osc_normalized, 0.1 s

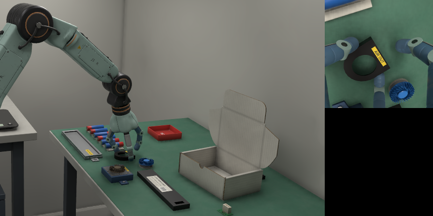R 513 -86 20, 25 -2 -97, 42 -90 12, 60, tips 0 -39 146, 29 17 145, -35 21 146. Base. Camera -679 -1294 683, 71 64 -29, 68 -73 7

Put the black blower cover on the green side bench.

[0.000, 0.000, 0.000, 0.000, 0.000, 0.000, 0.13, 0.000, -0.011, 0.000, 0.011, 0.007, 0.001, -0.009, 0.010, -0.001, 0.000, 0.000, 0.000]
